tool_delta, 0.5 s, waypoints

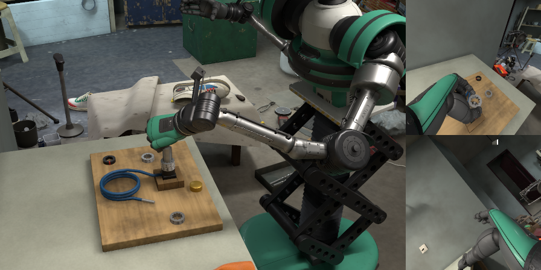R -14 489 1637, -45 0 -89, -84 -35 42, 96, tips 15 -12 123, 21 106 124, 4 106 125, -13 107 122, -28 104 102. L -88 622 1019, 4 78 62, 100 -3 -2, 18, tips 15 -24 124, 15 -69 125, 6 -45 64, -10 -43 57, -21 -42 52. Base. Camera 1583, 0 52 86, 100 0 0

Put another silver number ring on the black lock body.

R500500500 L494500508500500500485t500494499i500507499m500500500r500500500l501500500 B500500500
